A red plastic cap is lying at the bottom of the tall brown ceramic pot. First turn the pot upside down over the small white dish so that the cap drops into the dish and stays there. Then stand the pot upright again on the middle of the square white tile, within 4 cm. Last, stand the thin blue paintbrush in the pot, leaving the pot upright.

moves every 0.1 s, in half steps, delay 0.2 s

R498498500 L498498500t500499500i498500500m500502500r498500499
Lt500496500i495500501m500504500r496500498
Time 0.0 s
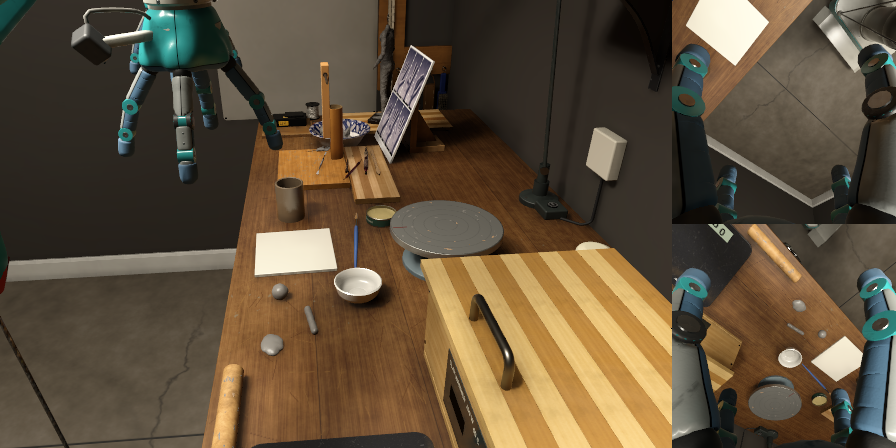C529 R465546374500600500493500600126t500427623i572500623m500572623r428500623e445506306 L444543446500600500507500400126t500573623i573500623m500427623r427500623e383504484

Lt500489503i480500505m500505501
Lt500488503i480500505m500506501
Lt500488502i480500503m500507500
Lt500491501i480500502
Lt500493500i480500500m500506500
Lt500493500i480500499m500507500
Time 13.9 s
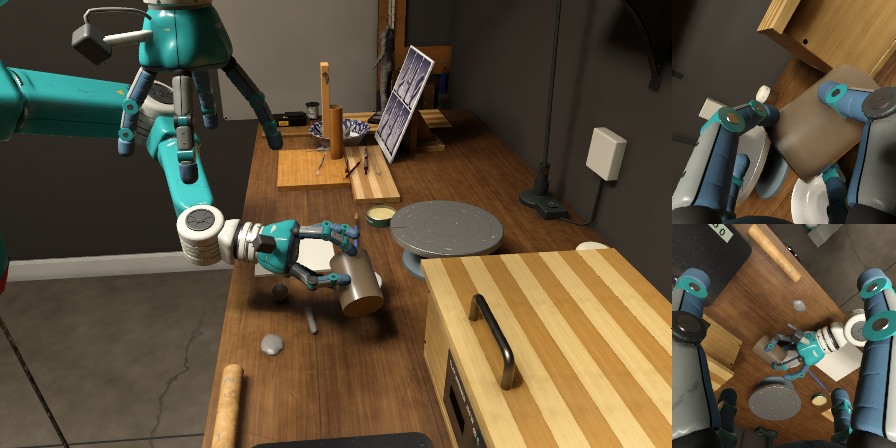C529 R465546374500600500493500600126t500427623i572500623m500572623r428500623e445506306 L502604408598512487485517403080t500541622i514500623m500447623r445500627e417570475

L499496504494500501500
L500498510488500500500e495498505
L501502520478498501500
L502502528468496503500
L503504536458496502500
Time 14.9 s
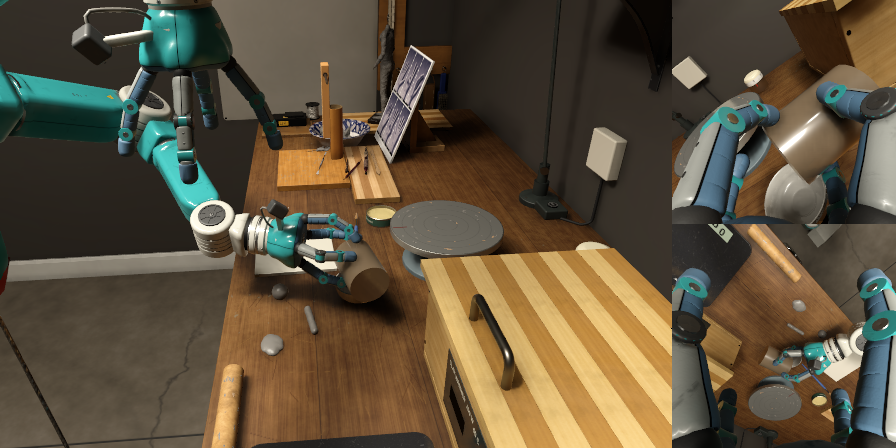C529 R465546374500600500493500600126t500427623i572500623m500572623r428500623e445506306 L504606420599508486489470405080t500540622i514500623m500447623r445500627e408574479

L501504522450496504500
L500500516450496504500
L500500512448498502500
L500500512447498500500t500502501
L500500510449498500500
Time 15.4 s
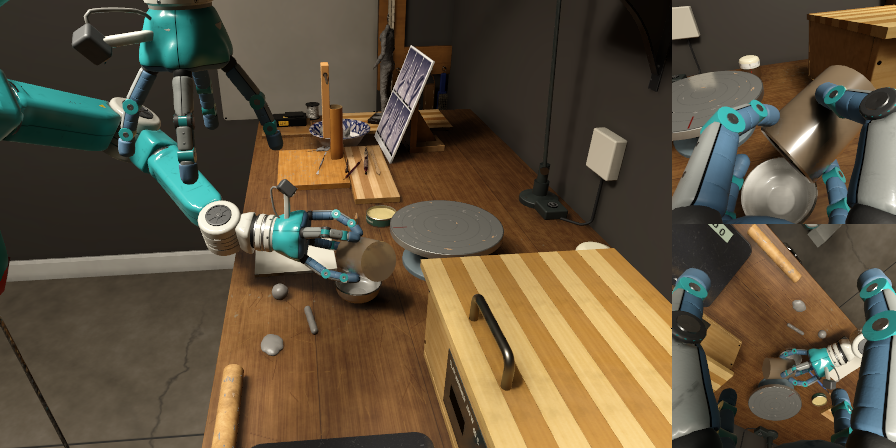C529 R465546374500600500493500600126t500427623i572500623m500572623r428500623e445506306 L505608426599505486493430429079t500539622i514500623m500447623r445500627e402579481

L500498510449500500500
L500496510449502498500e481526493
L500494512449502498500
L500492510447504498500
L500492510449504498500
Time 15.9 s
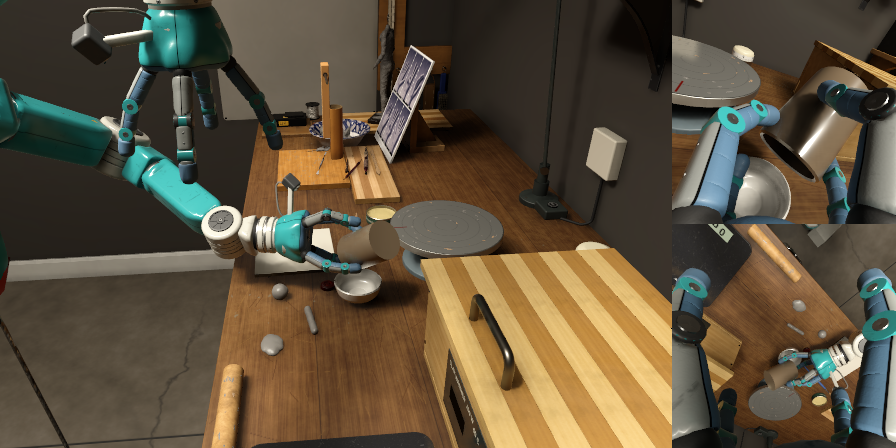C529 R465546374500600500493500600126t500427623i572500623m500572623r428500623e445506306 L505608430599497485493405468081t500541623i514500623m500447623r445500627e396587479

L500492512449502496500
L500494510449502496500
L499494508455504497500
L499492508463504498500
L499494506473502498500
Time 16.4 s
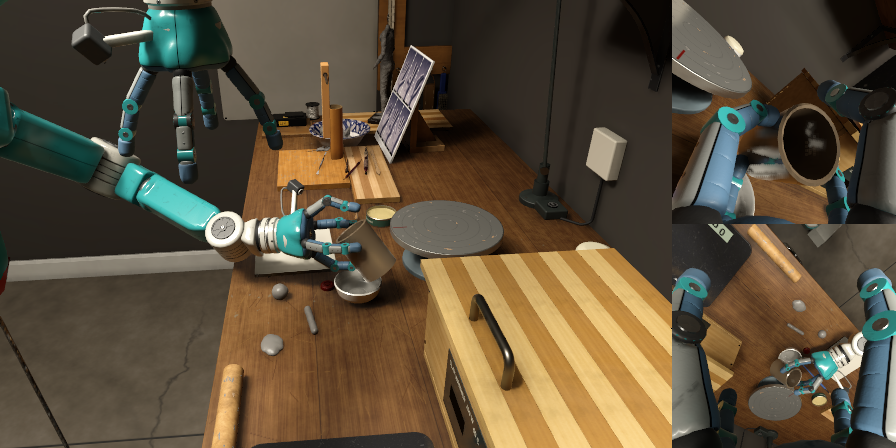C529 R465546374500600500493500600126t500427623i572500623m500572623r428500623e445506306 L506607433598488485490402515082t500541623i514500623m500446623r446500628e391595475

L498494502482500499500e502502498
hold
hold
hold
L495494507500500502500
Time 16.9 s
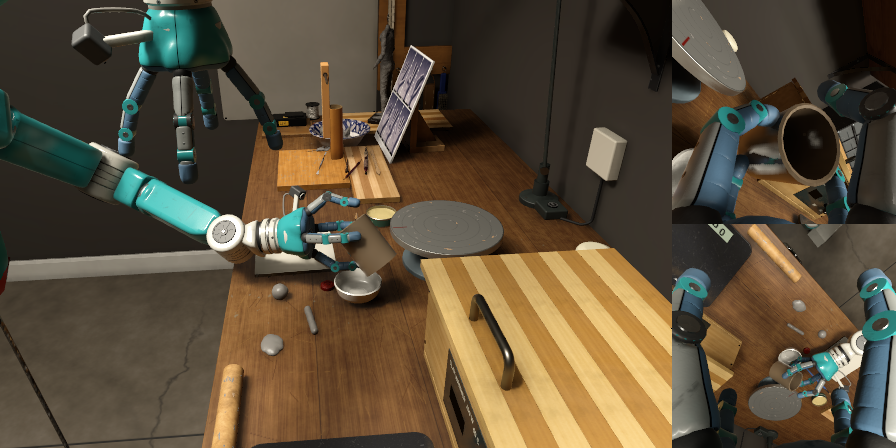C529 R465546374500600500493500600126t500427623i572500623m500572623r428500623e445506306 L506606434598484487490406532082t500541623i514500623m500446623r447500628e390597474

L492490513503500506500
L486484526507498509500
L481480535512498512500
L476476544515498516500
L471476551517498520500
L469480559517500520500
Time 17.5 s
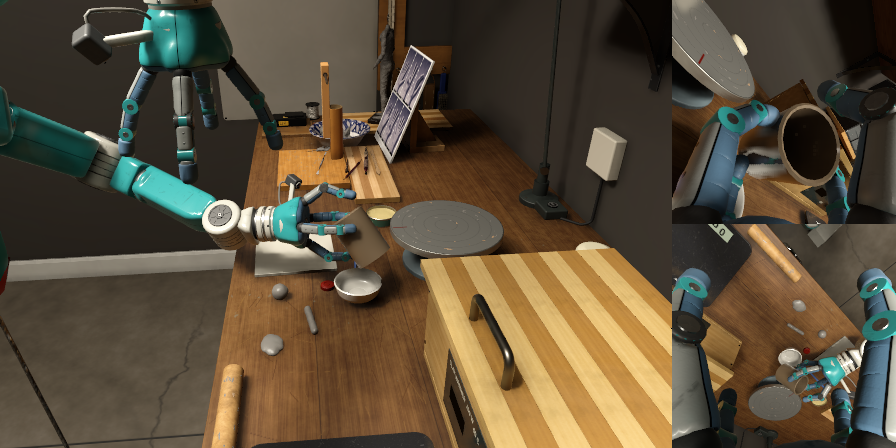C529 R465546374500600500493500600126t500427623i572500623m500572623r428500623e445506306 L503604439599492487496404527082t500541623i514500623m500446623r447500628e387592479

L469488561517506520500
L466500566517510522500
L464506570517512522500
L464510572517514522500
L464510572517516522500
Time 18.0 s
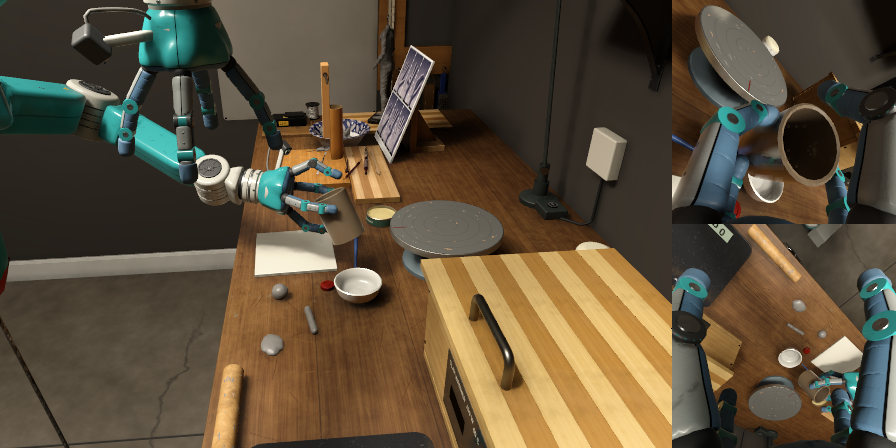C529 R465546374500600500493500600126t500427623i572500623m500572623r428500623e445506306 L495602455598513484515402511082t500541623i514500623m500446623r447500628e380570492

L464510572517516522500
L464510572517516522500
L464512572515514520500
L464512572515514518500
L466512568512512514500
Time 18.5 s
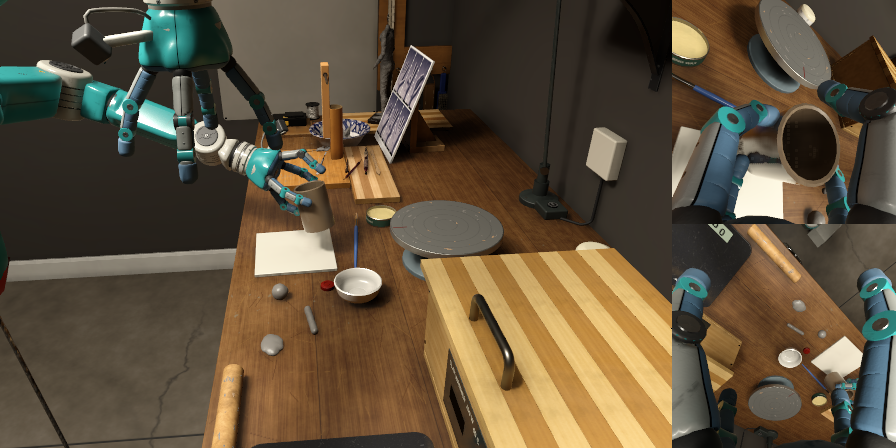C529 R465546374500600500493500600126t500427623i572500623m500572623r428500623e445506306 L487606473591533475532406493081t500541623i514500623m500447623r447500628e369564494

L466512568510512513500
L468512566507512509500
L467512564505510507500
L470512557503508506500
L475508548503506504500
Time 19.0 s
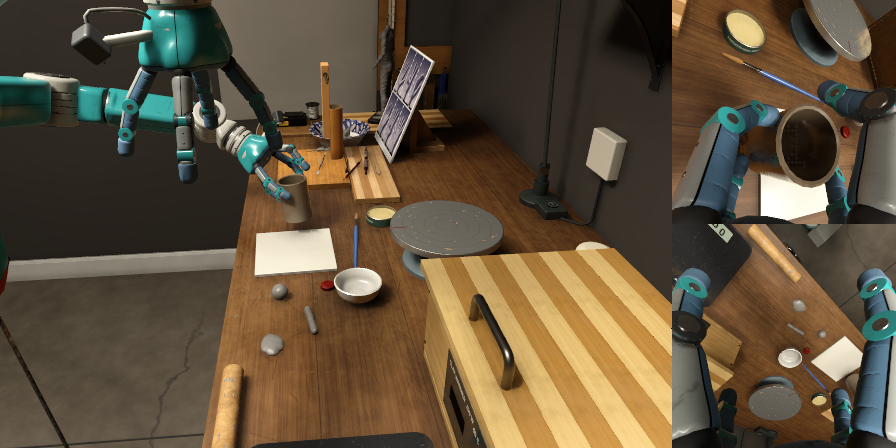C529 R465546374500600500493500600126t500427623i572500623m500572623r428500623e445506306 L477611493581550469544413476081t500541623i514500623m500447623r447500628e364568493

L483504533502504502500
L489502520502504502500
L496500511502502502500
hold
L498496500
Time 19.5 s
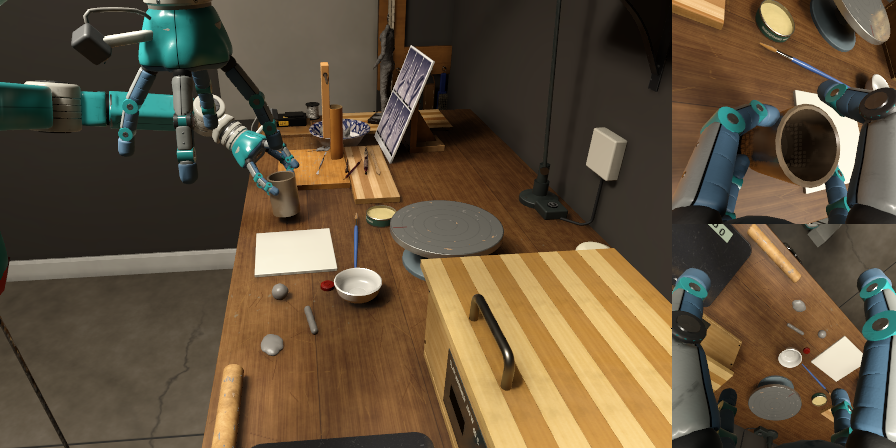C529 R465546374500600500493500600126t500427623i572500623m500572623r428500623e445506306 L471614504578553466545415472081t500541623i514500623m500447623r447500628e365571493

hold
L498496498
L498500498
L498502500500500502500
L498506500501500504500
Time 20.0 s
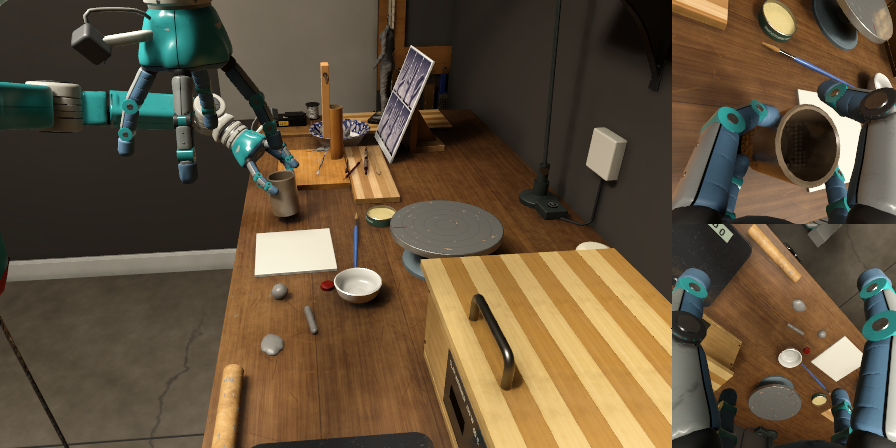C529 R465546374500600500493500600126t500427623i572500623m500572623r428500623e445506306 L471614505577554466546416471081t500541623i514500623m500447623r447500628e365571493

L500508500503500506500
L502510498503500506500
L502508498503498504500
L502508498
L502504498500500502500
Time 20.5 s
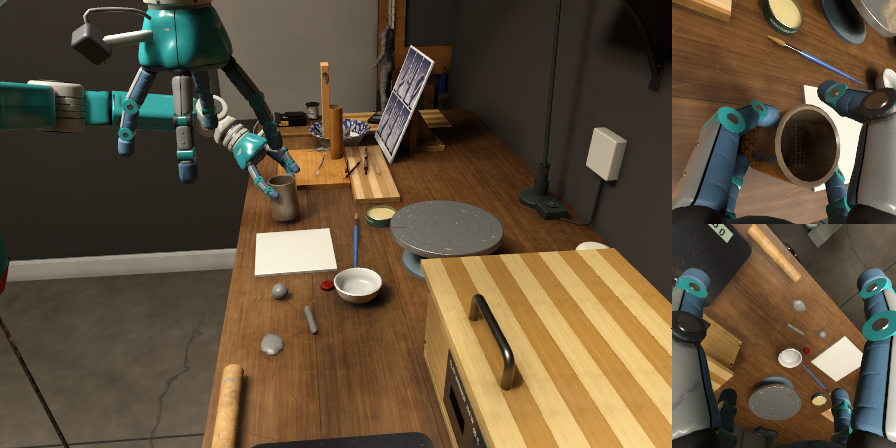C529 R465546374500600500493500600126t500427623i572500623m500572623r428500623e445506306 L471617505575557467549418470081t500541623i514500623m500447623r447500628e366570493

L502500498
L502498500
hold
hold
hold
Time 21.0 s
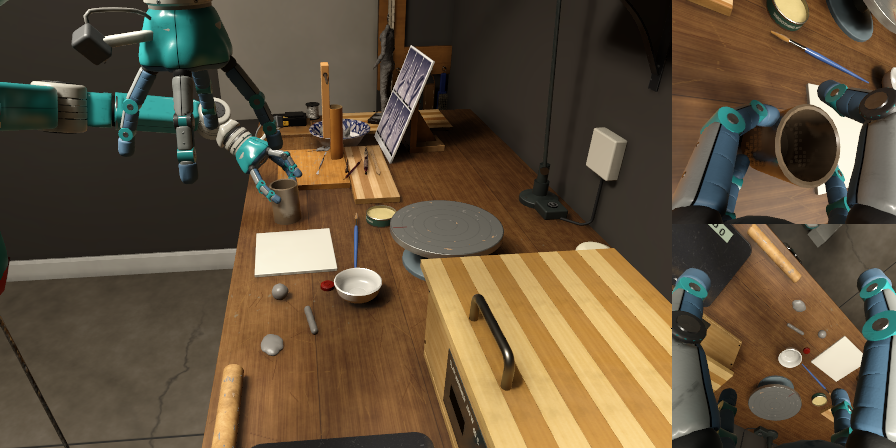C529 R465546374500600500493500600126t500427623i572500623m500572623r428500623e445506306 L472619504574558467550419469081t500541623i514500623m500447623r447500628e368571493

Li508500499r496500500
Li513500502r485500497
Li519500505r480500495
Li519500504r480500494
Li519500503r481500492
Li520500501r482500490
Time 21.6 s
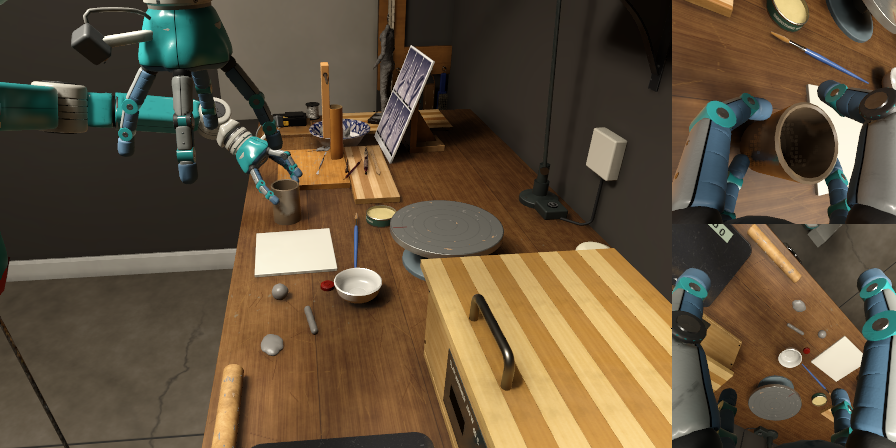C529 R465546374500600500493500600126t500427623i572500623m500572623r428500623e445506306 L472619504575558467550419469081t500541623i525500625m500447623r436500626e368571493

Li520500500r482500489
Li520500498r484500489
Li520500496r488500490
L500498498i520500495
Li519500493r496500496
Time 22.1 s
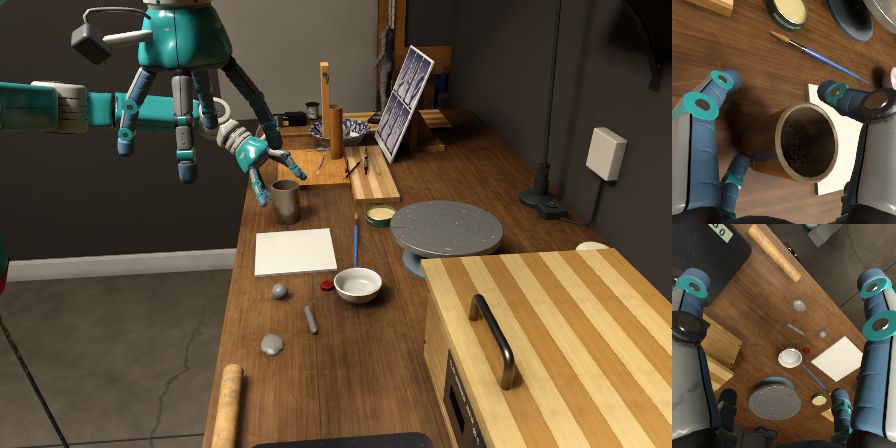C529 R465546374500600500493500600126t500427623i572500623m500572623r428500623e445506306 L472619504574558467550419469081t500541623i553500627m500447623r408500612e368571493

Li519500492r495500495
L498496500t500498499i506500497r498500498
L494492503t500499499i506500497r498500498
L486484504t500501500i506500497r498500498
L481472507502502500500t500501501i506500497r498500498
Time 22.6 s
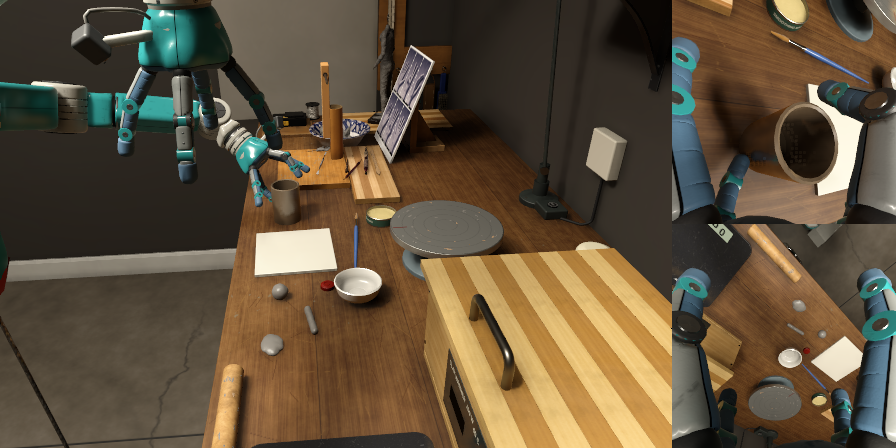C529 R465546374500600500493500600126t500427623i572500623m500572623r428500623e445506306 L472619504574558467550419469081t500541623i579500619m500447623r403500608e368571493

L475458510504506501500i506500497
L475442510509512505500i506500496r498500498
L479432505513518506500
L489432492519524507500i505500496
L500440474524528511500i505500496r498500498
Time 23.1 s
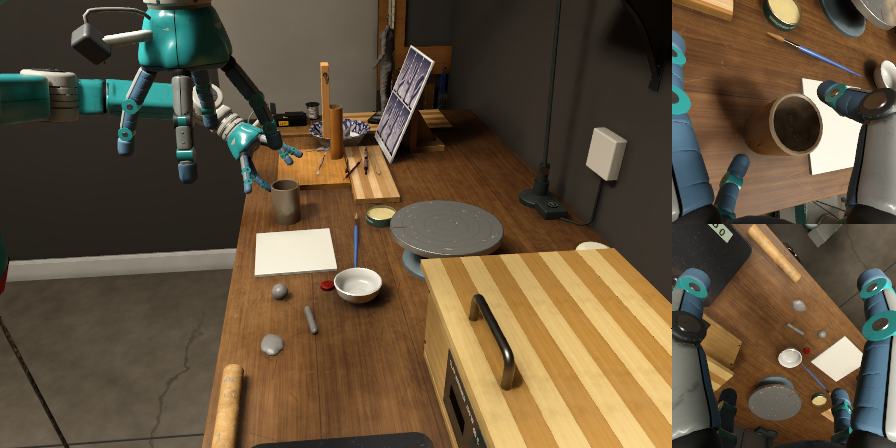C529 R465546374500600500493500600126t500427623i572500623m500572623r428500623e445506306 L468613506573560467550420466081t500541623i585500616m500447623r403500608e364564494

L515454451528534512500i505500496
L522472434528536512500i505500496r498500498
L528484421530536512500i504500497r498500498
L531490414532538511500i503500497
L533494410532538513500i503500498r498500498
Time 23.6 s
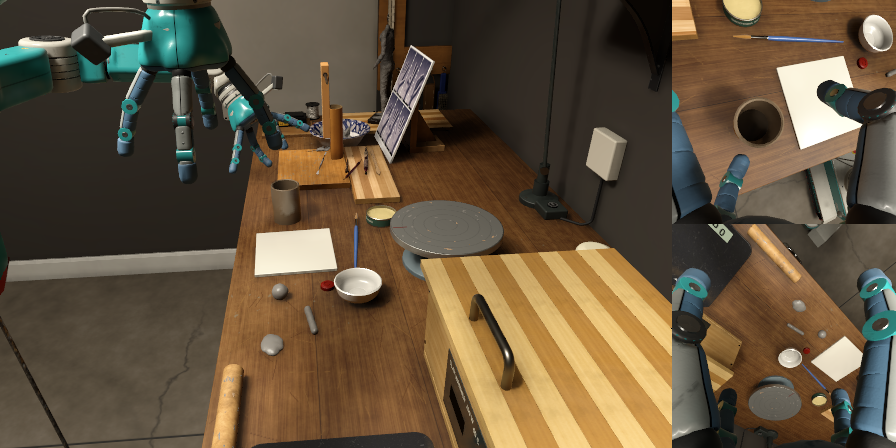C529 R465546374500600500493500600126t500427623i572500623m500572623r428500623e445506306 L468598497556574464542437435081t500541623i593500610m500447623r400500605e369551496

L533500410530536514500i502500498
L533508414528534512500
L533518412528534512500i501500499
L531526414526534510500
L531532414526532510500
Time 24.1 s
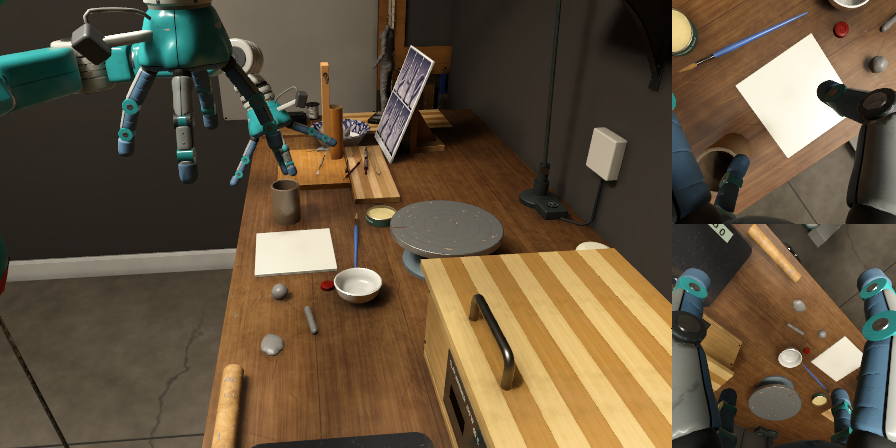C529 R465546374500600500493500600126t500427623i572500623m500572623r428500623e445506306 L476598476537588471523461411081t500541623i597500607m500447623r398500603e385553494

L531534414526532510500
L532534416526530510500
L527532425524528509500
L523528436519524507500
L513518455513516506500
